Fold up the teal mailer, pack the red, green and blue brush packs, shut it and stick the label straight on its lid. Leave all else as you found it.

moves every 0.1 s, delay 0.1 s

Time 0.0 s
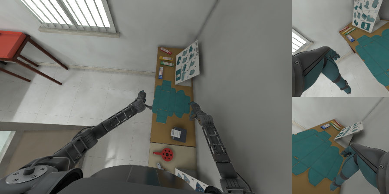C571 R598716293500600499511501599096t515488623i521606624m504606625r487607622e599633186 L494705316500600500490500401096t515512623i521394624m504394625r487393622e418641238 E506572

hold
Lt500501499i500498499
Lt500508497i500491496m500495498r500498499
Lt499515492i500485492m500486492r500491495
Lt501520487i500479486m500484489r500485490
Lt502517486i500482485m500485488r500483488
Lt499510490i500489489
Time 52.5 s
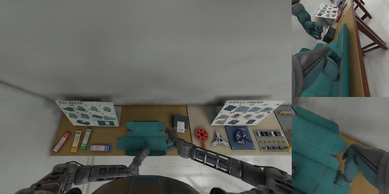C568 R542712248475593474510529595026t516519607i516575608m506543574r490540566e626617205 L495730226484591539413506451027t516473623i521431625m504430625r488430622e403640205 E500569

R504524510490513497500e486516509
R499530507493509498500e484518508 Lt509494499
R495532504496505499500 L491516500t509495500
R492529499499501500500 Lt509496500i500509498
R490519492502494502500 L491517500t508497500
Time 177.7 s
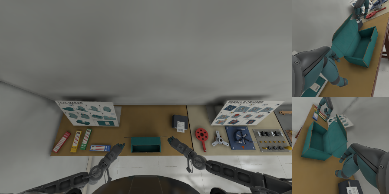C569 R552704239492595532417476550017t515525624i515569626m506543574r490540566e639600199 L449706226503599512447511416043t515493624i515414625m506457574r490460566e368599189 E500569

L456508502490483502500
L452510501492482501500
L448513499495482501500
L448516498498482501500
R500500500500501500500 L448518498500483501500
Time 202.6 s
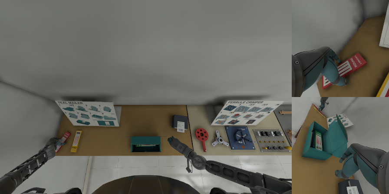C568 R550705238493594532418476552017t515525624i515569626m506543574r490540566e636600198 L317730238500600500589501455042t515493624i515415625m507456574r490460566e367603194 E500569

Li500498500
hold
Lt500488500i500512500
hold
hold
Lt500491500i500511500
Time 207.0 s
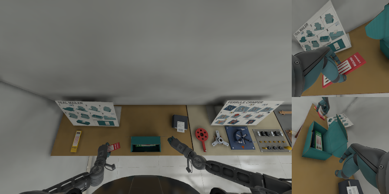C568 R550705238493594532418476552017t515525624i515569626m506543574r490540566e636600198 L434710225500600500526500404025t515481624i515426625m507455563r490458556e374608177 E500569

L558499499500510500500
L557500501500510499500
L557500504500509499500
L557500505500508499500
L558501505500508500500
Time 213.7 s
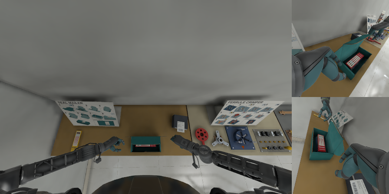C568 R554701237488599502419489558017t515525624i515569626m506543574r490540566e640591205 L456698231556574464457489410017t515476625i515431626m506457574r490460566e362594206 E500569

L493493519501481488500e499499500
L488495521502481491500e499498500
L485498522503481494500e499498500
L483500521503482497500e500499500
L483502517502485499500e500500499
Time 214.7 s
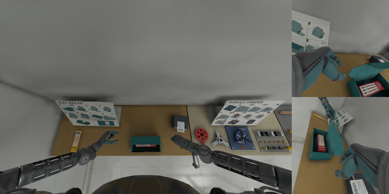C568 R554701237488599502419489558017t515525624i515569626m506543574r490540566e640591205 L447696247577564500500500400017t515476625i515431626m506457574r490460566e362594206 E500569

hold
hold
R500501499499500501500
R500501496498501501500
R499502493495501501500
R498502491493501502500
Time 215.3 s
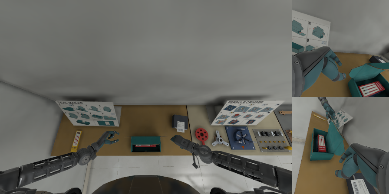C568 R554702235487599498420491559017t515525624i515569626m506543574r490540566e640591205 L447696247577564500500500400017t515476625i515431626m506457574r490460566e362594206 E500569

R498503490492502503500
R498502487490503505500
R496501485488503506500e499502497
R495500486488504507500
R493498486487505508500
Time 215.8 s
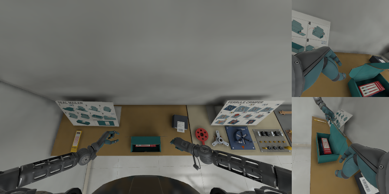C568 R552702228477596481424495565017t515525624i515569626m506543574r490540566e640592204 L447696247577564500500500400017t515476625i515431626m506457574r490460566e362594206 E500569

R493496487487506509500
R493494491487507510500
R492493492488508511500e500500500
R491491497489510512500e500500501
R491490502490512512500e500500501
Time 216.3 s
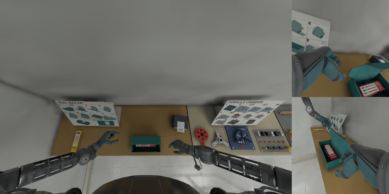C568 R547699224460586468433496574017t515525624i515569626m506543574r490540566e640592205 L447696247577564500500500400017t515476625i515431626m506457574r490460566e361594206 E500569

R493490505490514512500e500500500
R495491510492515512500e500501500
R497492514493516511500e500501500
R500493517494517510500e500501500
R503495519495518508500e499502500
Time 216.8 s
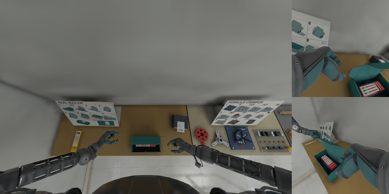C568 R544694229436571471455496589017t515525624i515569626m506543574r490540566e640592205 L447696247577564500500500400017t515476625i515431626m506457574r490460566e362594206 E500569

R506497521497518506500e500501500
R509499521498517505500e499502500
R511500520498517504500
R512501519498516502500e500500500
R512502517498514501500e500500502
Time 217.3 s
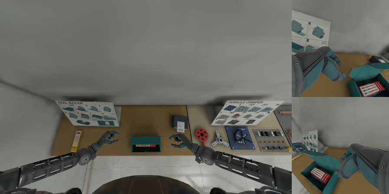C568 R549693241424564490486498599017t515525624i515569626m506543574r490540566e640593205 L447696247577564500500500400017t515476625i515431626m506457574r490460566e362594206 E500569

R512503515499512500500e500500502
R511504511499510500500
R508503508499508500500
R506502506499506500500
R503501503
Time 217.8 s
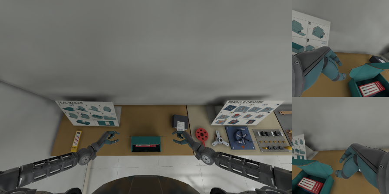C568 R553694246423564500500500600017t515525624i515569626m506543574r490540566e640593205 L447696247577564500500500400017t515476625i515431626m506457574r490460566e362594206 E500569

hold
R500500500
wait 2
R490504500t500504501i500495500 L511503500t500497499i500502499
R479508500 L522506501t500493499i500506499m500500499r500500499
R472510500500501500500t500501500i500498500 L529507501t500496500i500504500m501500500r500499500
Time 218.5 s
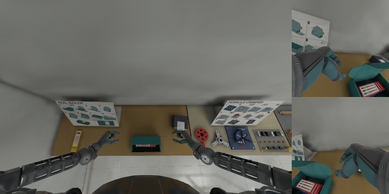C568 R549696246423564500500500600013t515527625i515566626m506543574r490540566e638596204 L451697247577564500500500400013t515473624i516433625m506457574r490460566e363597206 E500569

R472509500t501507498i501492498m500500499r500500499 L528507501500501500500t500497499i500503499m500500499r500500499
R473509500t500501500i500499500m500501500r501500500 L528508500t500502500i500499500m500500501r500500501
R475509499 L527507501t500501500i499500500
R484506500 L518504500
hold
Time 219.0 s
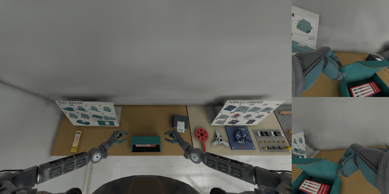C568 R537700246423564501501500600010t515529625i515564626m507544574r491540566e633607202 L464700247577564499499500400011t515472624i515435625m506457575r490460567e367607204 E500569

Rr499500500
hold
hold
Rt500507500i501494500 Lt500496500i501504500
hold
Rt500507500i501494500 Lt500496500i501504500
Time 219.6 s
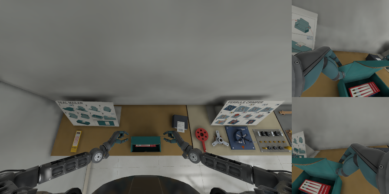C568 R537700246423564501501500600004t515533625i516560626m507544574r490540566e633607202 L464700247577564499499500400007t515469624i516438625m506457575r490460567e367607204 E500569

Rt500506500i500494500 Lt500496500i500504500
Rt500506500i500494500 Li500504500
Rt500506499i501494499 Lt500497500i500504500
Rt500505498i501495498 Lt499496500i500504500
Rt500509497i501492497m500500498r500500498 Li500504500
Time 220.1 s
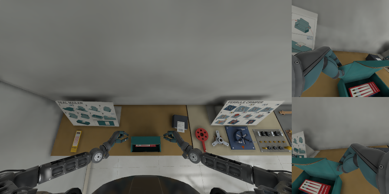C568 R537700246423564501501500600000t515539625i517554626m507544574r490540566e633607202 L464700248577564499499500400000t515464624i516443625m506457575r490460567e367607204 E500569

Rt501513495i502488495m500500497r500500497 Lt500496500i501505500
R500500500i502487495m500500497 Lt500496500i500505500
Rm500500497r500500497 Lt501500500i500503500
Rm500500497r500500497 Lt501495498i501505498m500500499r500500499
Rm500500497 Lt501491496i502509496m500500497r500500497
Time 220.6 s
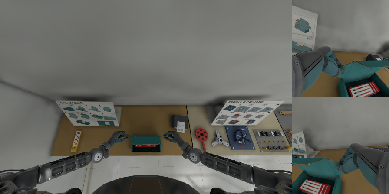C568 R537700246423564501501500600000t515541624i516553625m507544569r490540561e633607202 L464700248577564499499500400000t515462624i517448626m506457574r490460566e367607204 E500569

Rm500500497r500501497 Lt501487495i502511495
Lt501488496m500500497r500500497
Rm500500497r500501497 Lm500500497r500500497
R500500500500501500500e500500503 L500500500500499500500i502511496m500500497r500500497
R500500498500508500500 L500500499500492500500m500500497r500500497
R500500496500515500500m500501498r500501498 L501500496500485500500
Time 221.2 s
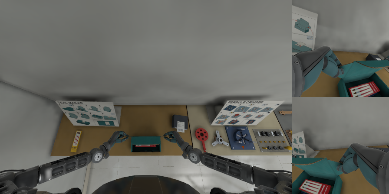C568 R537700246423564502502500600000t515541624i516553625m507544565r490541558e633607202 L464700248577564500500500400000t515461624i517448625m506457569r490460561e368607203 E500569

R499501492500520500500 L501501493499480500500m500500497r500499497e507510487
R499501492500521500500 L501501492499480501500
R499500493500521500500 L501500493500479501500m500500497r500499497
R498500492500520500500 L502500492500479500500
R497501490500520500500 L503500490500479500500m500499498r500499498
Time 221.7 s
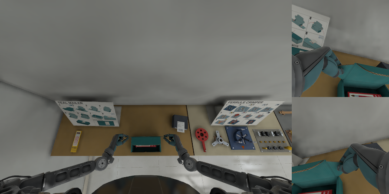C568 R537700244429564529538500592000t514541624i516554625m507545563r490542556e628613194 L464700245571564528537500407000t514460624i517447625m506457565r490458557e372613195 E500569

R495501489500521500500 L504500490500480500500
R493501488500521500500t503511496m500500499r500501500 L507500488500480500500
R490500487500520500500 L509500488500480500500t503491497i502512495m500499499r500499500
R488500489500520500500 L512500489500480500500
R485500490500520500500t505509497 L514500490500480500500
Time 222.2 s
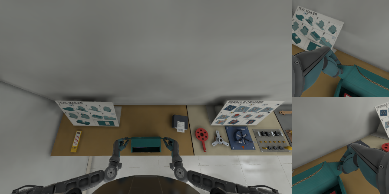C568 R535700240442565550565500576000t513543623i516555626m507545563r490543556e618622183 L465700241559565548564500423000t513458623i517446626m506455564r490457556e382621184 E500569

R483500491500520501500 L517500491500479500500t505495499m500500499
R482500493500520501500t506506498e462522482 L519500493500479499500
R481500495500521501500 L520500495500480499500
R481501498501520500500 L520501497501481499500
R484505497505516501500t501510497 L517504496505484499500
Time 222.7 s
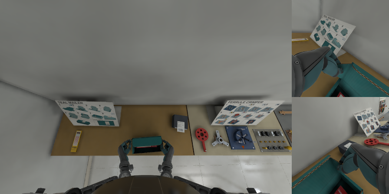C568 R529700237464565567588500548000t517541624i516556626m507545563r490543556e600631173 L471700238538565566587500450000t514457623i517445626m506455563r490457556e400631174 E500569

R487510494510512501500 L514509496510488499500e536516496
R491516493515507501500t498509497 L509516495515492499500e531515503
R493521494517503501500 L504521496517496499500
R496525498515500501500 L502525498515499499500t499491497
R498525501511499501500 L502525501511501500500
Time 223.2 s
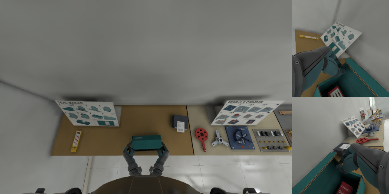C568 R526707234476547585595491531000t518542624i516557626m507545563r490543556e584638173 L474707235526547584594508467000t518460624i517446626m506455563r490457556e415637174 E500569

R499523505508498501500 L501524505508501500500
R501521505506498501500t497509497i503484494 L499522506506501500500
R501514505 L499515505
L500508504t497491496i502513495
L501503503500501499500
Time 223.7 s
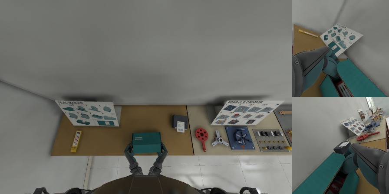C568 R527715235476539589595489531000t518541624i517555626m507545562r490543556e578641176 L474714236526539588594511467000t518461624i517447625m506455563r490457556e422641177 E500569

hold
R498500503500499500500 L501502503
hold
Lt496490496
L500500500500500500500
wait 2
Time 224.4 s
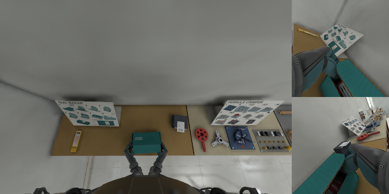C568 R527715235475539589594489531000t517541624i517555626m507545562r490543556e578641176 L473714236526539589594511468000t518461624i517447625m506455562r490457556e422641176 E500569

hold
L500500500500500500500
Rt496509496i502484494
hold
R498501501
hold
Lt498495499i501506498
Lt501500500i500501500
Lt500502500i500498500
Lt500504500i500496500
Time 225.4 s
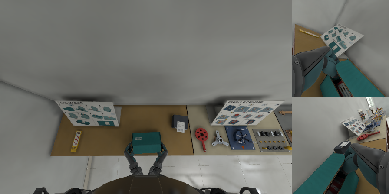C568 R527715235476539589594489531000t517540624i516555626m507545562r490543556e578641176 L473714236525538589594511468000t518462624i517446626m506455562r490457556e422641176 E500569

Lt499509500i499490499m500500502r500501502
Lt498511500i498488499m500503504r500502506
Lt497510500i498492500m500500505r500503507
Lt498507500m500502505r500502506
Lt498505500i500501501m500500507r500501504
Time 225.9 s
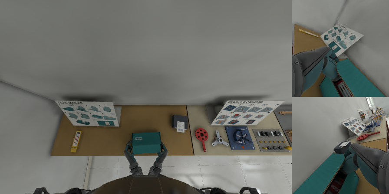C568 R527715235476539589594489531000t517540624i516554626m507545562r490543556e578641176 L473714236526538589594511468014t515474624i515434625m506456567r490460562e422641176 E500569

Lt499502500m500500505r500500503
Lm500499504
Lt500499500
L500499495499501500500t500498500m500500502r500500501
L502497486t500497500
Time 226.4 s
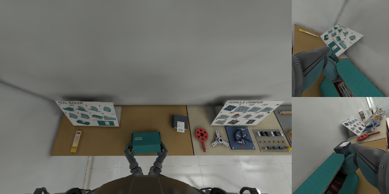C568 R527715235476539589594489531000t517540624i516554626m507545562r490543556e578641176 L474714236526538589594511468016t514476624i515435626m506457573r490460565e422640176 E500569

L503495477499501501500
L503492471t501498500
L494489468496502502500t501497500
L481486465491506504500i500501499
L469482472488511505500t500511500i499488499e445474491
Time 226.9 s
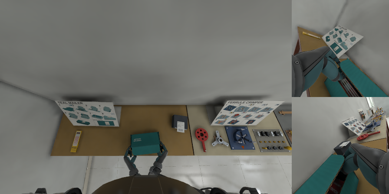C568 R527715235475539589594489531000t516540624i516553625m507545562r490543556e578641176 L473711223527543586593511465012t515473624i515435626m506457574r490460566e416635169 E500569

L467477487490516504500t500522500i499477499e435471503
L474476503493518500500t500510500i500490500
L484481511495519496500t500512500i500488500
L493486513497519492500
L496490514498519491500
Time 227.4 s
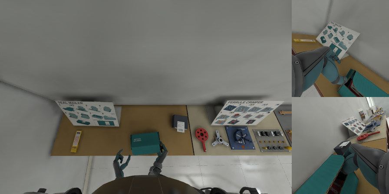C568 R527715235475539589594489531000t516540624i516553625m507545562r490543556e578641176 L462701220552554566577504436041t515491624i515414625m506457574r490460566e388622175 E500569

L498492514498519490500
L498492515498518490500
L499492514497519490500
L500493514496519491500
L501494516495519493500
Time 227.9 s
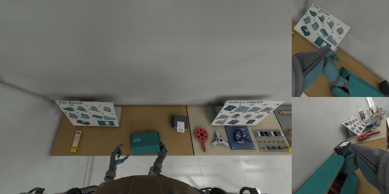C568 R527715235475539589594489531000t516540624i516553625m507545562r490543556e578641176 L463697226576547545555490417044t515494624i515412625m506457574r490460566e374613187 E500569

L503495516494519495500
L504495516494520496500
L505496516494520497500
L506496517493520497500
L507496517493520497500
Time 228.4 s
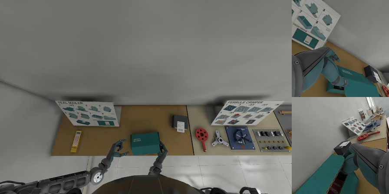C568 R527715235475539589594489531000t516540624i516553625m507545562r490543556e578641176 L465694233589543513524478405044t515494624i515412625m506457574r490460566e367605199 E500569

L505497513495516498500
L502499507497509499500
hold
hold
hold
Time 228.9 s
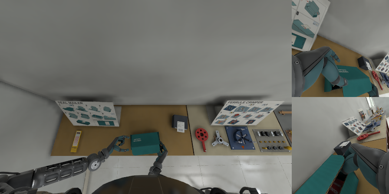C568 R527715235475539589594489531000t516540624i516553625m507545562r490543556e578641176 L467693236591541493506471404044t515494624i515412625m506457574r490460566e365603203 E500569

L501500500
L504500501499501500500
L510501502497504499500
L516502504495508499500
L521503506494511499500
L524504508492513500500
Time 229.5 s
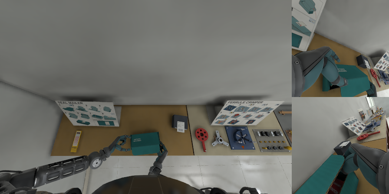C568 R527715235475539589594489531000t516540624i516553625m507545562r490543556e578641176 L472694237591540485499467406044t515494624i515412625m506457574r490460566e367606206 E500569

L524505509491515502500
L522506511490515505500
L518506513490515508500e510514514
L514506515491513511500e511514514
L509506517493511513500e510511518
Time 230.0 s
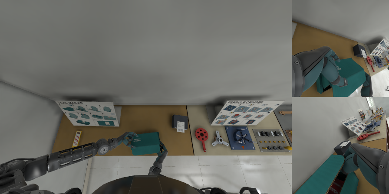C568 R527715235475539589594489531000t516540624i516553625m507545562r490543556e578641176 L482696241581541457480451415044t515494624i515412625m506457574r490460566e372613214 E500569

L504505518494508513500
L502504516496507511500
L500503513497505510500
L500502509498503507500
hold
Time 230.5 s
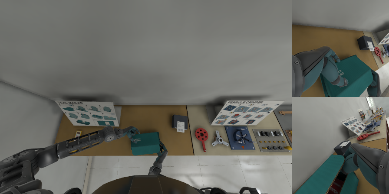C568 R527715235475539589594489531000t516540624i516553625m507545562r490543556e578641176 L483699248566551444481440422044t515494624i515412625m506457574r490460566e376616221 E500569

L499500501500500501500
hold
hold
hold
L507505503498501506500
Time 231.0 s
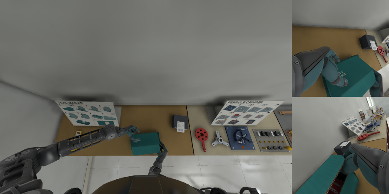C568 R527715235475539589594489531000t516540624i516553625m507545562r490543556e578641176 L483699249565552444481440422044t515494624i515412625m506457574r490460566e376617221 E500569

L514510505495501512500
L520513508494501515500
L519514508493501516500
L519514508493502517500e533521525
L520514508493502516500
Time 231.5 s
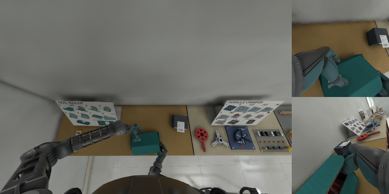C568 R527715235475539589594489531000t516539624i516553625m507545562r490543556e578641176 L491706252550559437496429430044t515494624i515412625m506457574r490460566e388627229 E500569

L516514504496502514500
L511513498497501510500
L506510493
L503508492500500502500
L501505493
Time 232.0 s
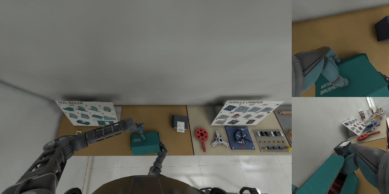C568 R526715235475539589594489531000t516539624i516553625m507545562r490543556e578641176 L496712250540563433506426433044t515494624i515412625m506457574r490460566e398632233 E500569

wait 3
Rt498506498i501493497
Rt499500500i500499500
Rt500498500i500502500
Rt500496500i499504500
Rt500490500i499511500m500500502r500499502
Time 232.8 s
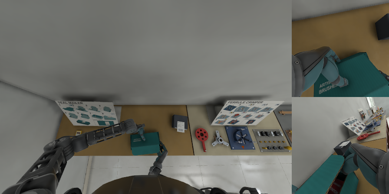C568 R527715235475539589594489531000t516537624i516555625m507545562r490543556e578641176 L496712250540563434505426433044t515494624i515412625m506457574r490460566e398632233 E500569

Ri499512499m500497504r500499505
Rt499494500i499508500m500499505r500499505
Ri499502500m500499508r500499505 L500500499
Rr500499505 Lt500501500
Ri500499500r500499504
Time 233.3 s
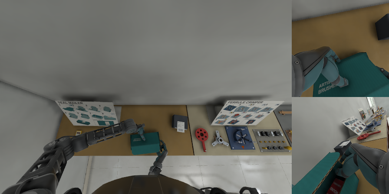C568 R526715235475539589594489532011t515529624i515565625m507543571r490541563e578641176 L496712250540563434505426433045t515494624i515412625m506457574r490460566e398632233 E500569

Rm499500502r500499503
Rm499500502
Rr500499502
hold
R501498496500498500500 Lt501499500
R502494487500495500500
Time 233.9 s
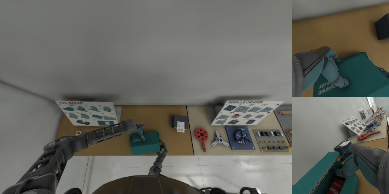C568 R526715235474539588594489532011t515528624i515565625m506543574r490540566e579641176 L496712250540563434505426433046t515495624i515412625m506457574r490460566e398632233 E500569

R504490478499491499500
R507488472498489498500
R514487471496489497500 Lt500499500
R523485472492489495500
R522477476490487492500t500505500i500495500e551473496
